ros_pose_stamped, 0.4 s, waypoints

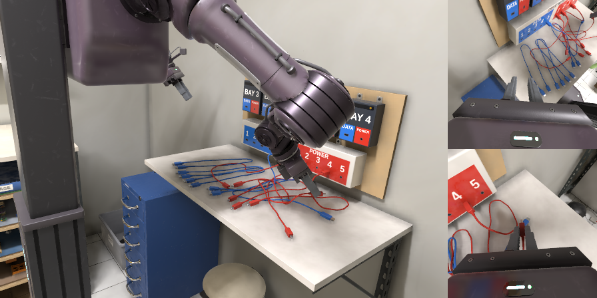R 492 -246 80, 52 -37 -77, -58 -81 0, 11. L 450 358 240, 44 -43 -79, -71 -71 0, 23. Base. Camera -198 -737 453, 58 75 -31, 80 -59 5
right_pose: {position: {x: 0.4916, y: -0.2461, z: 0.0798}, orientation: {x: 0.896, y: -0.286, z: 0.322, w: 0.105}}
right_gripper: {position: 0.0109}
left_pose: {position: {x: 0.4502, y: 0.3577, z: 0.2400}, orientation: {x: 0.874, y: -0.361, z: 0.300, w: 0.124}}
left_gripper: {position: 0.0228}
base: {forward: 0.0000, left: 0.0000, turn_left: 0.000}

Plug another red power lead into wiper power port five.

right_pose: {position: {x: 0.5188, y: -0.2345, z: 0.0923}, orientation: {x: 0.939, y: -0.074, z: 0.336, w: 0.028}}
right_gripper: {position: 0.0000}
left_pose: {position: {x: 0.4502, y: 0.3582, z: 0.2400}, orientation: {x: 0.874, y: -0.361, z: 0.300, w: 0.124}}
base: {forward: -0.0003, left: 0.0002, turn_left: 0.000}
